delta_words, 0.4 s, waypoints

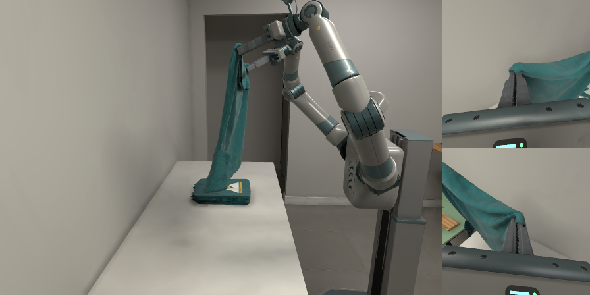R 125 43 1521, -86 42 -30, -34 -1 94, 2. L 72 -28 1143, -81 37 46, 49 0 87, 4. Base. Camera 819, 0 27 96, 100 1 0

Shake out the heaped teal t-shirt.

R right 47 down 74 near 6 tipright 1 close 2 L right 48 down 75 near 7 tipaway 0 close 4 B500500500
